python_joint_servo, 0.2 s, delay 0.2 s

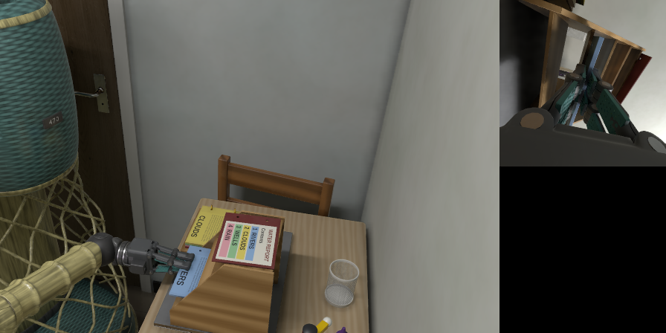R joints 56 40 69 124 -51 79 17, 605 -7 106, 95 31 0, 0 0 100, 5. Torso joints 727. Camera 1123 -711 974, -37 75 -55, 88 47 5
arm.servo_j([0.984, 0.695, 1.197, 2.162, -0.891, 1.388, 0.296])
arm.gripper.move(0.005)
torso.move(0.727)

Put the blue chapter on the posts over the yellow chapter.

arm.servo_j([0.966, 0.716, 1.196, 2.200, -0.912, 1.402, 0.277])
arm.gripper.move(0.000)
torso.move(0.728)
